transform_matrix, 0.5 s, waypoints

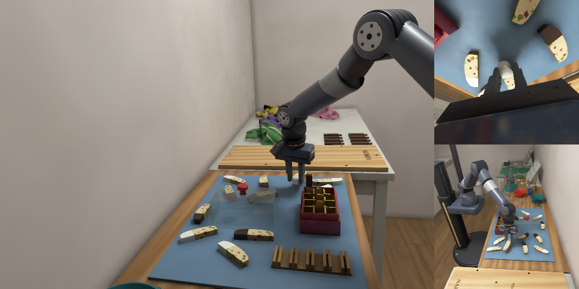R 519 -408 48, 1 -21 -98, 98 -20 6, 26. Base. Camera 360 604 463, 37 -89 -27, -93 -36 -8
matrix: 0.208 0.978 0.012 0.519 0.956 -0.201 -0.214 -0.408 -0.207 0.056 -0.977 0.048; gripper: 0.026
base: 0.000 0.000 0.000

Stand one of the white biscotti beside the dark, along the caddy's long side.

matrix: 0.498 0.781 0.377 0.501 0.820 -0.566 0.090 -0.357 0.284 0.265 -0.922 0.151; gripper: 0.024
